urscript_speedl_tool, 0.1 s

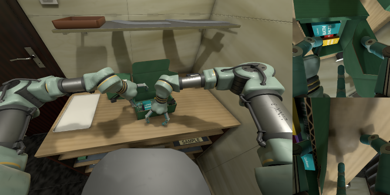R 58 498 345, -11 99 -6, -8 -7 -99, 84, tips 0 -48 147, 44 26 146, -44 25 146. L -41 369 417, 41 74 53, -79 0 61, 87, tips 0 53 146, 44 -25 147, -44 -26 147. Base. Head 0 43. Camera 519, 0 68 73, 100 0 0

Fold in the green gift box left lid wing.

speedl(in_tool([0.000, 0.000, 0.000, 0.00, 0.00, 0.00]), a=5) # right
rq_move(93) # right
set_thumb([0.000, -0.014, -0.006]) # right
set_index([0.000, 0.000, 0.000]) # right
set_middle([0.000, 0.000, 0.000]) # right
speedl(in_tool([-0.102, -0.043, 0.092, -0.22, 0.01, -0.26]), a=5) # left
rq_move(104) # left
set_thumb([0.000, 0.000, 0.000]) # left
set_index([0.000, 0.000, 0.000]) # left
set_middle([0.000, 0.000, 0.000]) # left
set_base([0.000, 0.000, 0.00])
set_head([0.00, 0.00])
